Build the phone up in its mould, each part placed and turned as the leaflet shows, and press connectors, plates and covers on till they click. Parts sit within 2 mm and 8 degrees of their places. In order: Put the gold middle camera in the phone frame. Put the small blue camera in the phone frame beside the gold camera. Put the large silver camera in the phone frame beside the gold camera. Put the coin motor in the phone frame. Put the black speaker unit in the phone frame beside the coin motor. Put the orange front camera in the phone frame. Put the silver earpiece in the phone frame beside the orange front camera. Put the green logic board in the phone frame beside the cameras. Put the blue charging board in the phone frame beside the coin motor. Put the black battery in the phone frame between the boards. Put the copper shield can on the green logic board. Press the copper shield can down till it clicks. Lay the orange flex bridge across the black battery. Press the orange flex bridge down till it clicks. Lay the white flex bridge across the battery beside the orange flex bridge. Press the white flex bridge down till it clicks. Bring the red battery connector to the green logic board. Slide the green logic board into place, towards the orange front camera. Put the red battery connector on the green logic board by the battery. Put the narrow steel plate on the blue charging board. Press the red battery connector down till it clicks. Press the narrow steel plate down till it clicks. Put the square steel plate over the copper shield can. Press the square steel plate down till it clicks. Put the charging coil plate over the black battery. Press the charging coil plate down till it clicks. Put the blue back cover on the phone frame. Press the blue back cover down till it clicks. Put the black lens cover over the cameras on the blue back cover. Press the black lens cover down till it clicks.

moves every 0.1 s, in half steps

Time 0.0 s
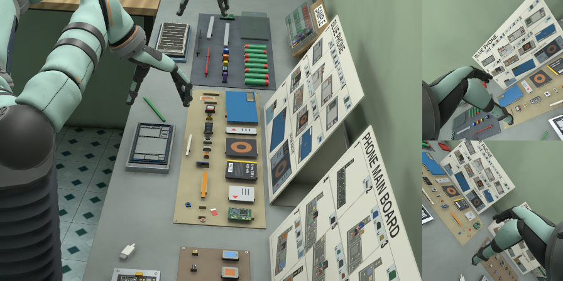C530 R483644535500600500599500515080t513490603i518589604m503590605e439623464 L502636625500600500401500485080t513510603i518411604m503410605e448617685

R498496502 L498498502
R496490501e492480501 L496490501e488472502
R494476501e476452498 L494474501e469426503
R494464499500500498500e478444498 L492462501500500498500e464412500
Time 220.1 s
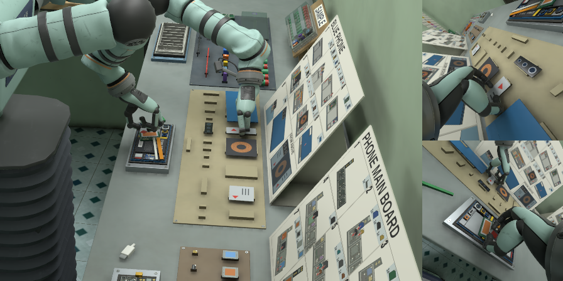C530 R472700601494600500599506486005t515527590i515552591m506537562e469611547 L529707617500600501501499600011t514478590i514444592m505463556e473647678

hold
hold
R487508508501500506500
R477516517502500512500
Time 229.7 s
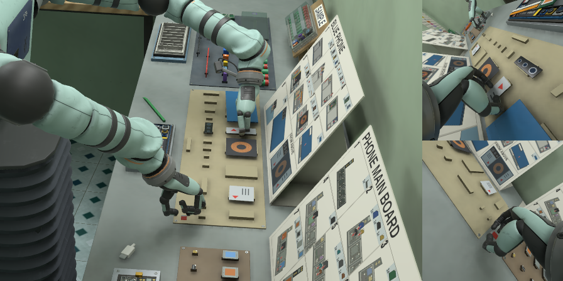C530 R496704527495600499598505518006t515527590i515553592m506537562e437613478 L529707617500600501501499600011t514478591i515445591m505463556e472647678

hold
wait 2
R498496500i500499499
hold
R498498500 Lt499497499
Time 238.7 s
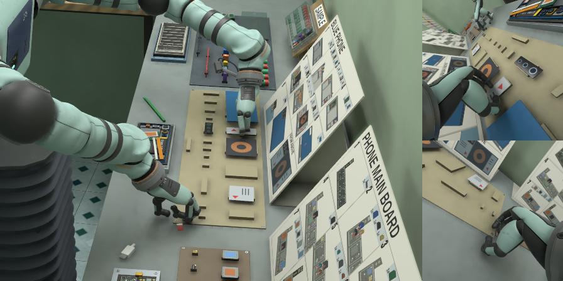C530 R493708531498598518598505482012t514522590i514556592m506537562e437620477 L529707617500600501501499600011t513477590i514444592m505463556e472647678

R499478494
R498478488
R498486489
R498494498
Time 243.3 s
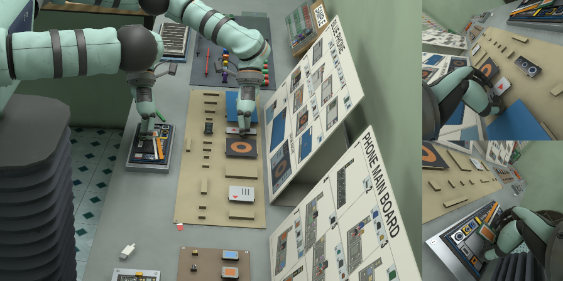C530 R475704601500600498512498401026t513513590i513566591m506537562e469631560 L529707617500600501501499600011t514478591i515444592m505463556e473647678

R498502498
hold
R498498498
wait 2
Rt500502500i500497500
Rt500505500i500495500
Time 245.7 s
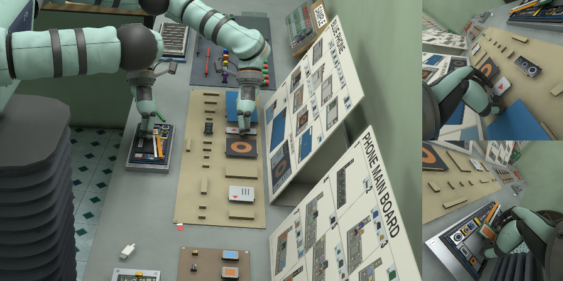C530 R475702601501600498512498401020t514516591i514561592m506538553e469630560 L529707617500600501501499600011t514478591i515444592m505463556e473647678

R498494512502510500500
R497496522502516500500
R498500528502520500500
R498502522502516500500
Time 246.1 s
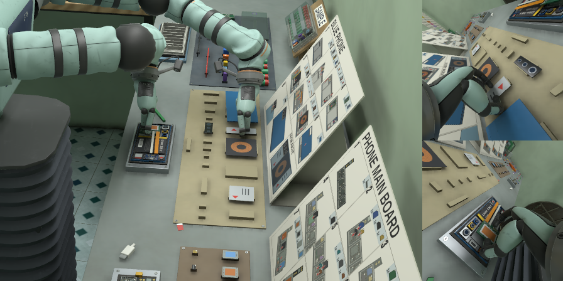C530 R474703607500600499499499400020t514516591i514561592m506538553e468632564 L529707617500600501501499600011t514478591i515444592m505463556e473647678

R498502514502510500500
R497500506
hold
hold
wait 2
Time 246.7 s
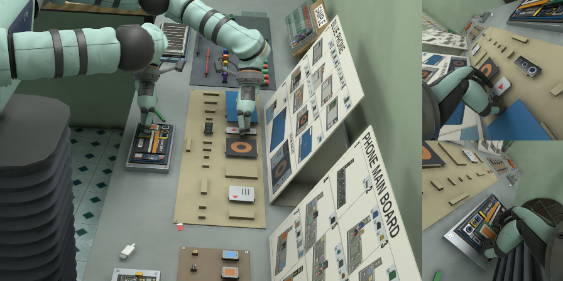C530 R474703608500600500497500400020t514516591i514561592m506538553e467633565 L529707617500600501501499600011t514478591i515444592m505463556e473647678

hold
hold
R498502498499500494500
R498504500498498489500
R496504499499498492500
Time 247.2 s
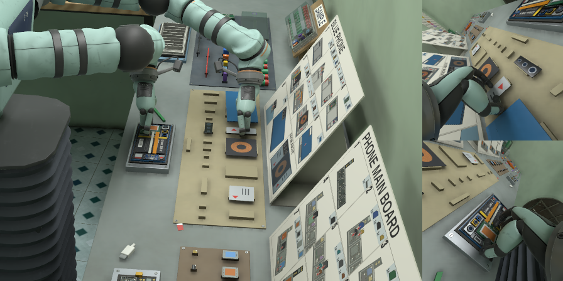C530 R474704608504600499498499400020t514516591i514561592m506538553e467633566 L529707617500600501501499600011t514478591i515444592m505463556e473647678

hold
hold
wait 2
Rt499506499i502492497
hold
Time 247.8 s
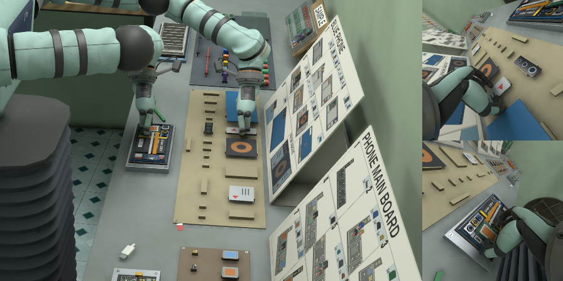C530 R474704608505600499497499400020t514516591i514561592m506538553e467633566 L529707617500600501501499600011t514478591i515445592m505463556e473647678

hold
Rt500503499i500496499
Rt501500499i499500500
Rt500499499i499501500
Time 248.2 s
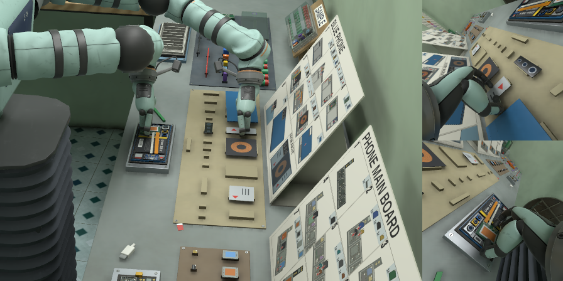C530 R474704608505600499497499400020t513516591i514561592m506538553e467633566 L529707617500600501501499600011t514478591i515445592m505463556e473647678

Rt500498500i499502500
Rt500497500i500503500
Rt500498500i500504500m500499504
Rm500500505
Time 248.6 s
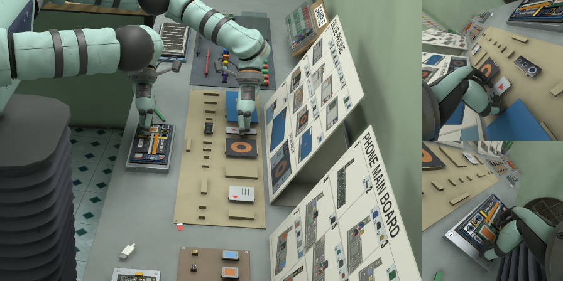C530 R474704608505600499497499400024t514514591i514564592m506538554e467633566 L529707617500600501501499600011t514478591i515445592m505463556e473647678

Rm500500505
Rm500500505
Rm500499504
Rm500499503
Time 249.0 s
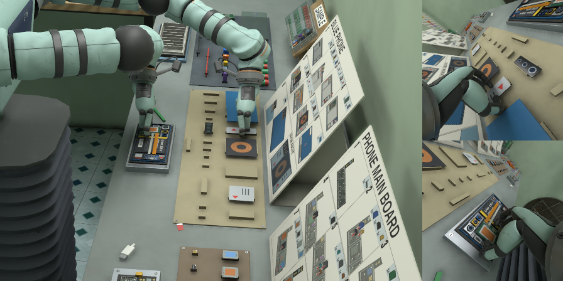C530 R474704608505600499497499400025t514513591i514565592m506537560e467633566 L529707617500600501501499600011t514478591i515445592m505463556e473647678

hold
Rm500500501
R498494498
R498488498
R495484503
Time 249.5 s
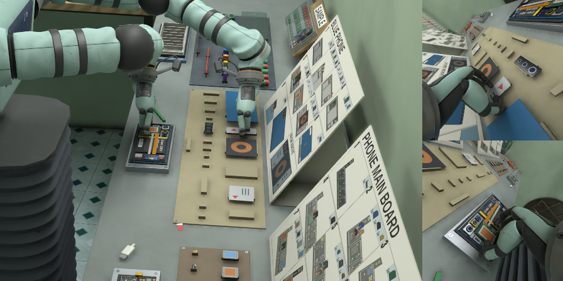C530 R474703608505600499497499400025t514513590i514565592m506537562e467633566 L529707617500600501501499600011t514478591i515445592m505463556e473647678

R490484511
R486484514
R486484514
R488488510
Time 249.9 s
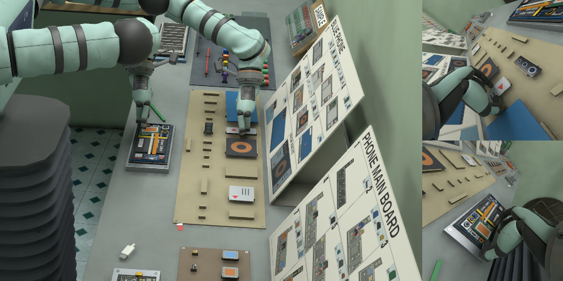C530 R472700611505600499497499400025t514513590i514565592m506537562e466631568 L529707617500600501501499600011t514478591i515445592m505463556e473647678

R493494505
hold
hold
hold
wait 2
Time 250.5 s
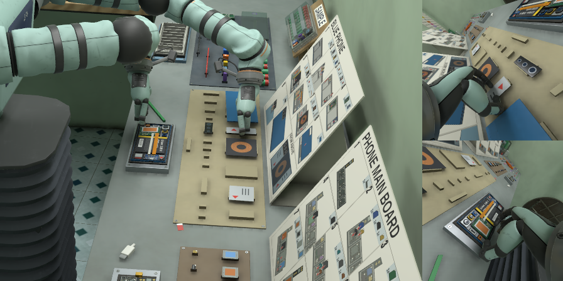C530 R471700612505600499497499400025t514513590i514565592m506537562e466631569 L529707617500600501501499600011t514478591i515445592m505463556e473647678

R501492492500490500500
R503490482500478500500
R504490472500462502500e510486473
R510490465500450502500
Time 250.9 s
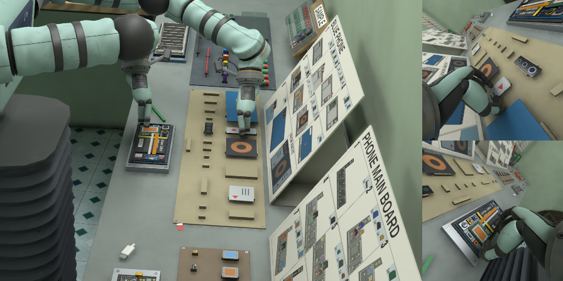C530 R473698608504600500519499402025t514513590i514565592m506537562e467628565 L529707617500600501501499600011t514478591i515445592m505463556e473647678

R510490461500444502500
R509492459500440502500
R509496457498438502500
R511496457498438502500
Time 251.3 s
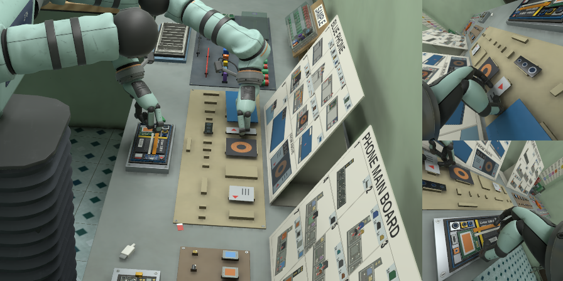C530 R475698599503600501562499421025t514513590i514565592m506537562e470621555 L529707617500600501501499600011t514478591i515445592m505463556e473647678

R511498457498438502500e506482434
R511502459498440502500e502476438
R510504461500444502500e496468447
R507504467500450502500e496478447
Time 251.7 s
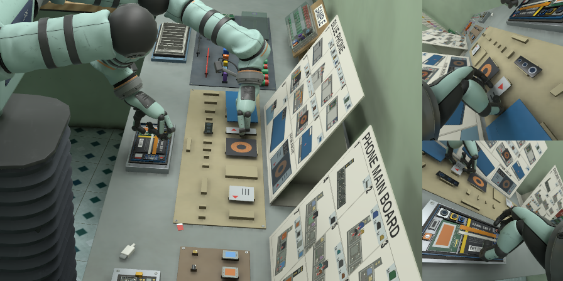C530 R478699590501600501590500457025t514513590i514565592m506537562e470614542 L529707617500600501501499600011t514478591i515445592m505463556e472647678

R504506474498464502500
R505504483498478500500
R501502492500490500500
hold
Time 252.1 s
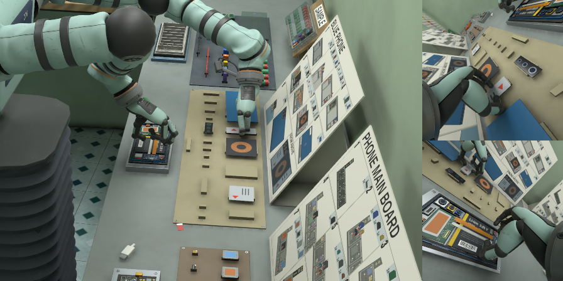C530 R479700587500600500596500471025t514513590i514565592m506537562e470613536 L529707617500600501501499600011t514478591i515445592m505463556e472647678

hold
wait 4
R498496502
hold
R498498500
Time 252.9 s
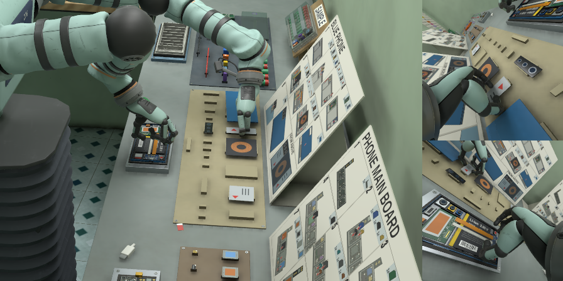C530 R479700588500600500595500470025t514513591i514565592m506537562e470613536 L529707617500600501501499600011t514478591i515445592m505463556e473647678

hold
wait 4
R498494500
R498492500
hold
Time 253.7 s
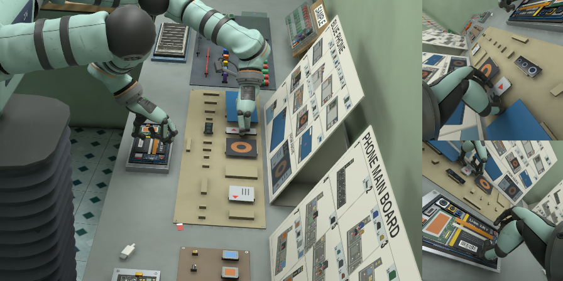C530 R479699588500600500595500470025t514513591i514565592m506537562e470613536 L529707617500600501501499600011t514478591i515445592m505463556e473647678

hold
hold
Rt499495501i499505500
Rt499490507i499511507
Rt499487511i499515513
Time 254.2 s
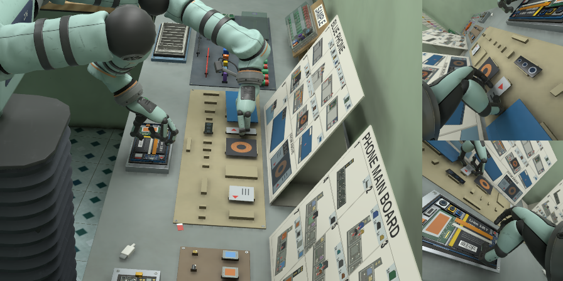C530 R479699588500600500595500470032t513509593i513571594m506537562e470613536 L529707617500600501501499600011t514478591i515445592m505463556e473647678

Rt500485511i500513511
Rt502486506i501509504
Rt502490502i501507500
Rt499495500
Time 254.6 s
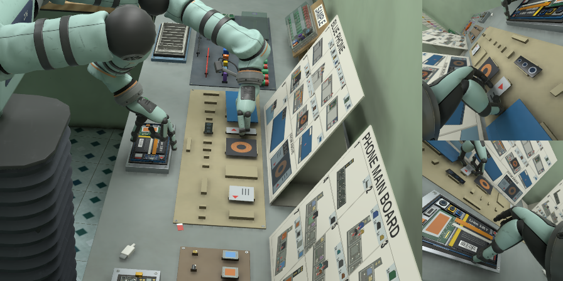C530 R479699588500600500595500470058t514491604i513587604m506537562e470613536 L529707617500600501501499600011t514478591i515445592m505463556e473647678

Rt499498500
hold
R497496504
R494494515502504502500
R487492532501506504500
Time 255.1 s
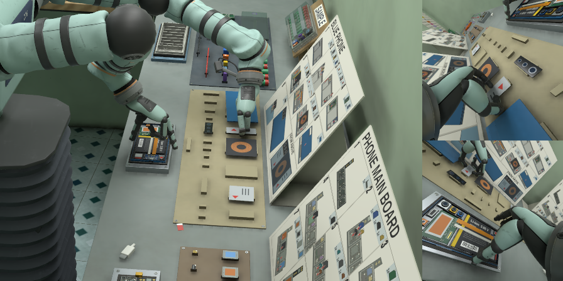C530 R478699589500600501595501469061t513489603i513589604m506537562e470613537 L529707617500600501501499600011t514478591i515445592m505463556e473647678

R482490548503510507500
R478490559503512509500
R475492567503512509500
R475494565505512507500
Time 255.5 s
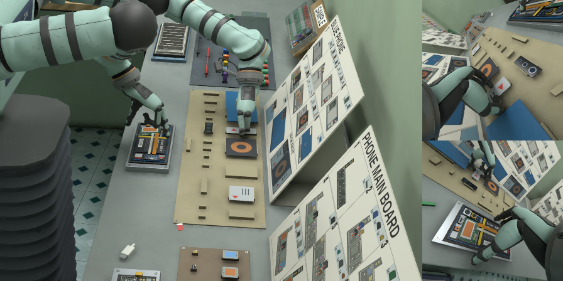C530 R474698602494600502592507461061t513489603i513589604m506537562e470614549 L529707617500600501501499600011t514478591i515445592m505463556e473647678

R480494560505512507500
R482496548503510507500
R487498530503506505500 Lt500497498
R494502515
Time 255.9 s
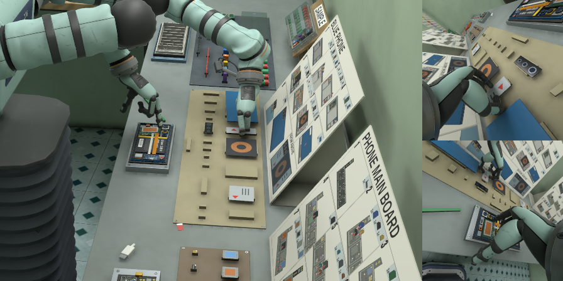C530 R470697613489599505588512455061t513489603i513589604m506537562e469617557 L529707617500600501501499600011t514478591i515445592m505463556e473647678

R495508505
R498510500
R500508498e505520493
R498506498e503512496
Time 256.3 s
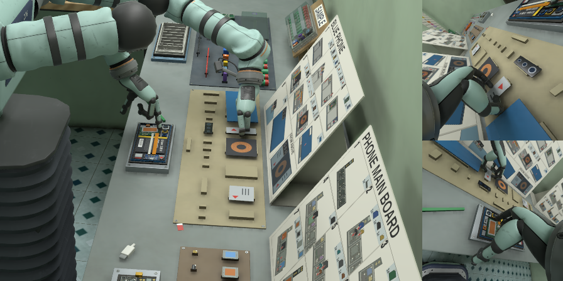C530 R470700614489599506588512455061t513489603i513589604m506537562e469620558 L529707617500600501501499600011t514478590i515444591m505463556e473647678

R496502497e500502500
R494496497e500502498
R492496497
hold
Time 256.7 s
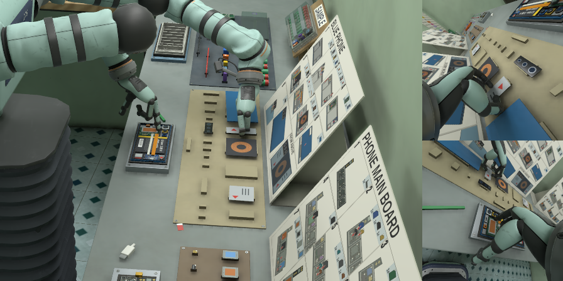C530 R469700614489599506588512455061t513489603i513589604m506537562e469620558 L529707617500600501501499600011t514478590i515444591m505463556e472647678

R498498500
R498496500
R498492498
R498488498
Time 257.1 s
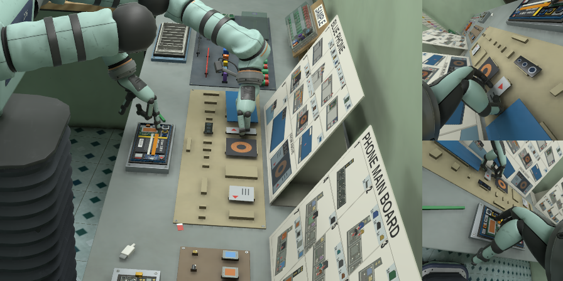C530 R469699614489599506588512455061t513489603i513589604m506537562e469620558 L529707617500600501501499600011t514478590i515444591m505463556e472647678

R498484498
R498482498
R498484500
R498486500
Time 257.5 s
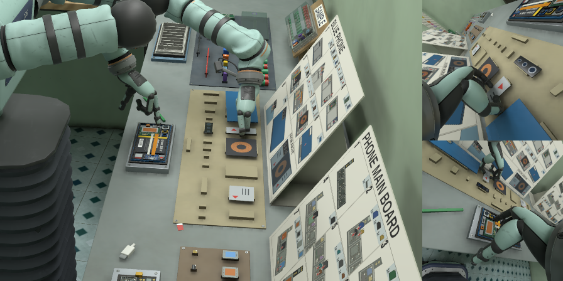C530 R469696614489599506588512455061t513489603i513589604m506537562e468617558 L529707617500600501501499600011t514478590i515444591m505463556e472647678

R498486498
R496488497
hold
hold
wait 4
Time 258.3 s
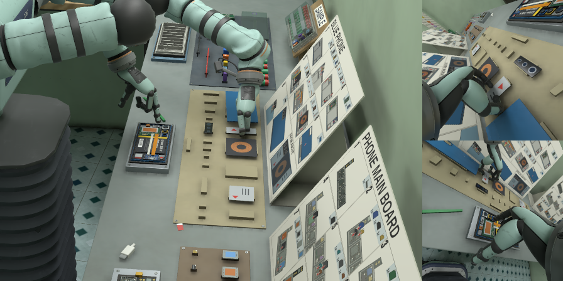C530 R469695614489599506588512455061t513489603i513589604m506537562e468616558 L529707617500600501501499600011t514478590i515444591m505463556e472647678

R499496492500510500500
R499494482498522498500
R497496471499534496500
R494498461497544495500
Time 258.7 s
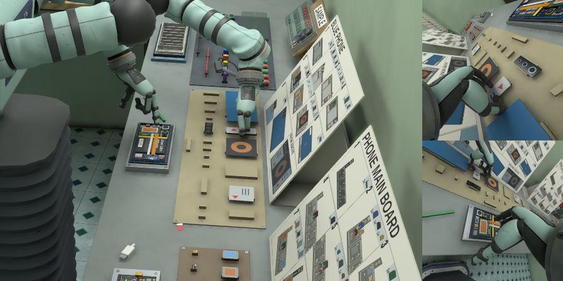C530 R469694610492599507580511441061t513489603i513589604m506537562e468616557 L529707617500600501501499600011t514478590i515444591m505463556e472647678

R495500455495552495500
R495500453495556495500
R495502455492558497500e506520487
R495506455492558497500e509528483
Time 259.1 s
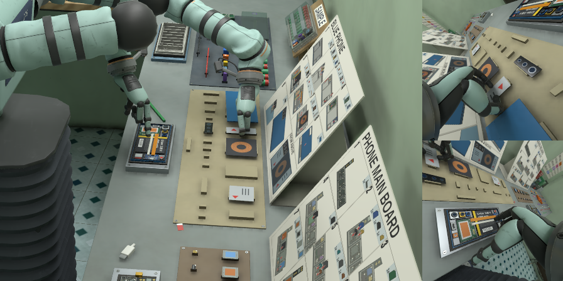C530 R468695600497600505549505413061t513489603i513589604m506537562e469618555 L529707617500600501501499600011t514478590i515444591m505463556e472647678

R497508457492552497500
R496508461494544499500
R497506471496534499500
R497504483496522499500
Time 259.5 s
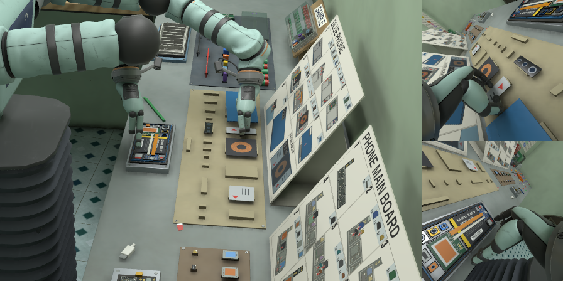C530 R468697593500600501520501402061t513489603i513589604m506537562e471623550 L529707617500600501501499600011t514478590i515444591m505463556e473647678

R497500491
hold
R498498498500500500500
hold
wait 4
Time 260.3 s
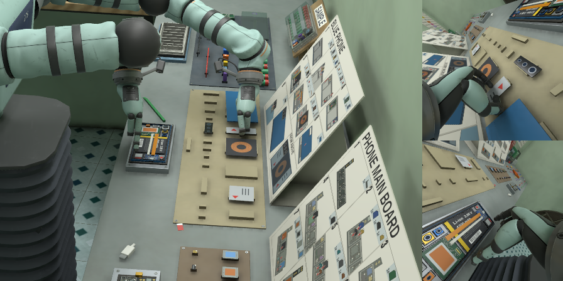C530 R468698591500600500513500401061t513489603i513589604m506537562e471623550 L529707617500600501501499600011t514478590i515444591m505463556e473647678

R498490500
R498482498500502500500t500507501i500497501
R504478486500510500500t500510499i500492501
R509480471500520500500t500513494i500489497
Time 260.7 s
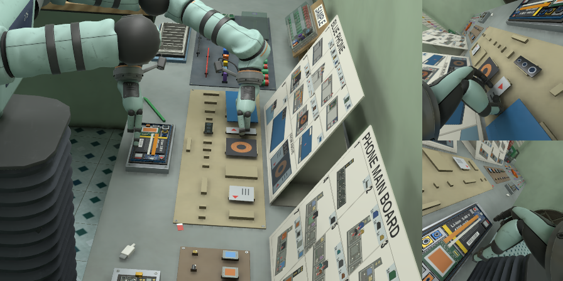C530 R468695590500600500510500400053t513495604i513585605m506537562e471621549 L529707617500600501501499600011t514478590i515444591m505463556e473647678

R518482452500534500500t500513488i500488491
R524484437500548500500t500511488i500488487
R528488427500556500500t500511492i500490490
R530492424500558500500t500510496i500490495e495518420
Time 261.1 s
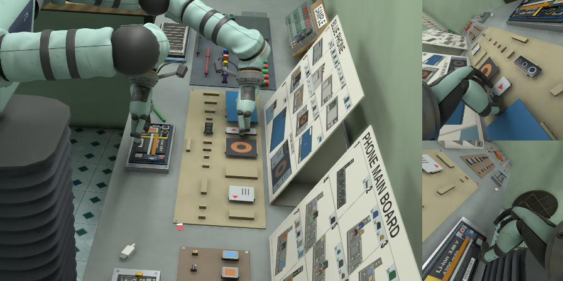C530 R473692580500600500482500402031t513509593i513570594m506537562e471622535 L529707617500600501501499600011t514478590i515444591m505463556e473647678

R531496422500560500500t501509499i501491499
R531502422500560500500t501511500i501488500
R530508424498560500500t501508500i501494500
R530508424498560500500i501495500
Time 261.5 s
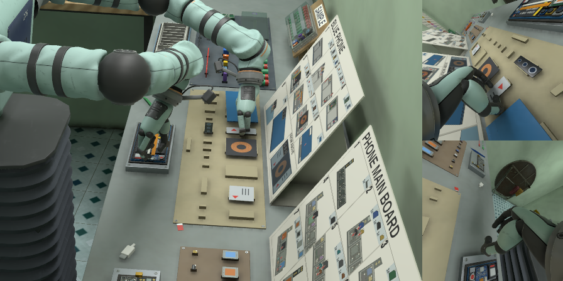C530 R481692561500600500435500424011t514523591i514556592m506537562e468626517 L529707617500600501501499600011t514478590i515444591m505463556e472647678

R530512424500558500500t500501500i500499500
R531516422500558500500t499495499i500495499
R531520422498560500500t500497500i500498500
R530524426498560500500t500501500i500499500
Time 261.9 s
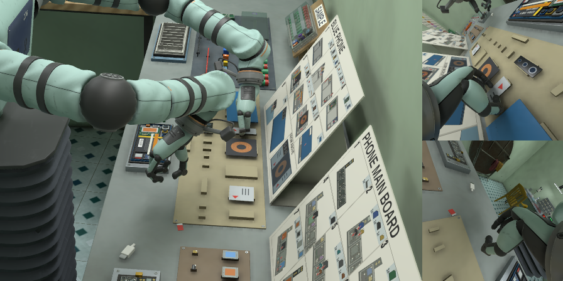C530 R489696543500600500408500462010t514522590i515553591m506537562e463631504 L529707617500600501501499600011t514478590i515444591m505463556e472647678

R527528431500554500500t500502499i500499499e479538466
R524530439500546498500t500501500i500499500
R515526454498534498500i500499500
R508520473498522498500t500503499i500497499m500500499
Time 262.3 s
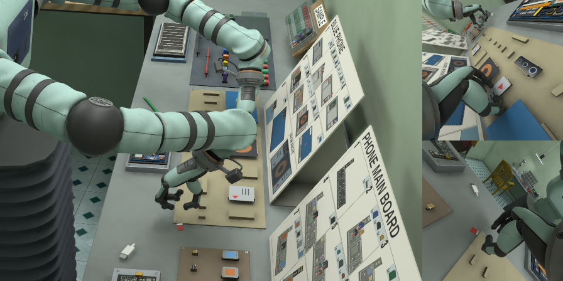C530 R494703530500600500400500497008t514523590i515552591m506537562e459638498 L529707617500600501501499600011t514478590i515444591m505463556e472647678

R504510488t500501500i500499500m499500500
R500500498500502500500t501502500i500501500m500500501
R498496502m500500501
Rt500501500
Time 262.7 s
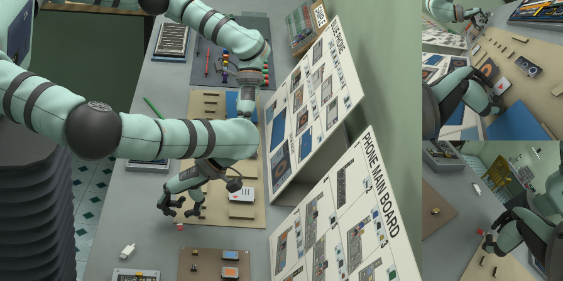C530 R495705528499600500400499501006t515525590i515552591m505536562e459639498 L529707617500600501501499600011t514478590i515444591m505463556e472647678

hold
hold
hold
R497496504
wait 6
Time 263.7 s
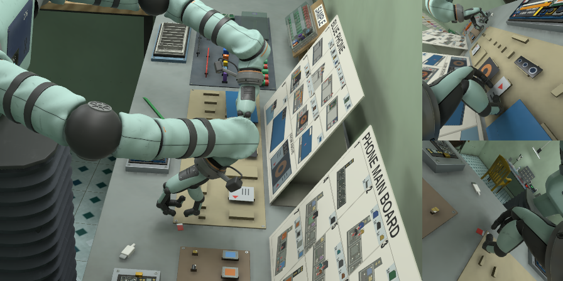C530 R495705529500600500400500501006t515526590i515553591m505537562e459639498 L529707617500600501501499600011t514478590i515444591m505463556e472647678

R497504495
R498510489
R498510489
R497508493
